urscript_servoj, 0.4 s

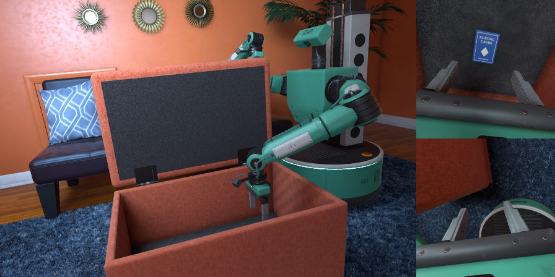R joints 105 27 -58 118 107 -98 100, 412 -22 712, 21 34 -92, 0 -94 -35, 60. L joints 90 52 -117 82 94 -63 29, 633 411 245, 1 -1 -100, 0 -100 1, 91. Torso joints 60. Camera 1020 1230 788, -25 -93 -26, -96 28 -9
servoj([1.8334, 0.4726, -1.0057, 2.0524, 1.8622, -1.7180, 1.7409]) # right
rq_move(116) # right
servoj([1.5776, 0.9093, -2.0443, 1.4311, 1.6462, -1.0964, 0.4989]) # left
rq_move(44) # left
set_torso([0.060])

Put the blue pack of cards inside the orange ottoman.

servoj([1.8348, 0.4722, -1.0050, 2.0508, 1.8631, -1.7190, 1.7406]) # right
servoj([1.7447, 0.9811, -2.0071, 1.5171, 1.6907, -1.2794, 0.4935]) # left
set_torso([0.059])
